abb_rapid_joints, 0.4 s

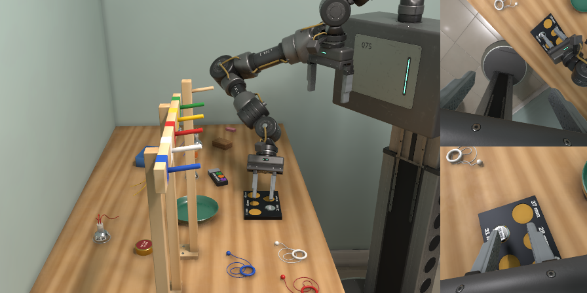R joints 58 53 -102 129 -19 -45 -103, 406 -166 46, 43 45 -78, 75 -66 3, 40. L joints 145 -2 -103 120 -46 39 -139, 314 -24 395, 0 0 -100, 0 -100 0, 110. Torso joints 780. Base. Camera 1179 800 769, -49 -77 -41, -84 55 -2
T_ROB_R: MoveAbsJ [57.7,52.6,-102.1,129.2,-18.9,-44.6,-103.2], vmax, fine, tool0;
T_ROB_R: g_MoveTo 40.1;
T_ROB_L: MoveAbsJ [144.6,-1.8,-102.9,119.9,-45.9,39.0,-138.7], vmax, fine, tool0;
T_ROB_L: g_MoveTo 110.0;
Set_torso [779.9];
Set_base [0.0,0.0,0.0];

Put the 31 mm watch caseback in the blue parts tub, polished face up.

T_ROB_R: MoveAbsJ [56.3,53.4,-101.6,129.2,-16.1,-44.0,-106.3], vmax, fine, tool0;
T_ROB_L: MoveAbsJ [144.7,-1.9,-102.9,119.9,-45.9,39.0,-138.6], vmax, fine, tool0;
Set_base [-0.1,0.0,0.0];
